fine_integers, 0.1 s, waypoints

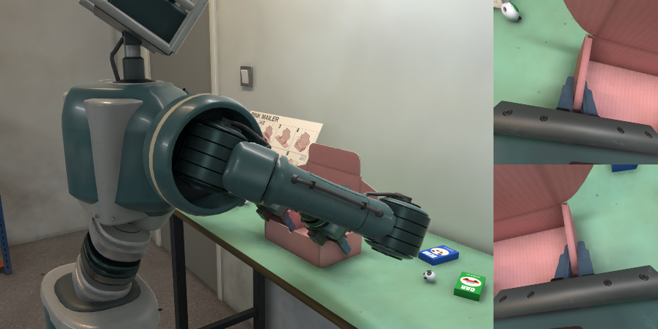R 494 -88 33, 65 -2 -76, -1 -100 1, 8. L 499 121 23, 63 0 -78, -1 -100 -1, 9. Base. Camera -277 -779 504, 56 79 -25, 82 -58 -1
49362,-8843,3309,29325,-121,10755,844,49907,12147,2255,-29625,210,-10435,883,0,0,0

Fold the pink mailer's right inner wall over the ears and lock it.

49490,-9551,2909,28294,443,10395,1642,49847,12131,1271,-29488,151,-10633,619,-50,8,2
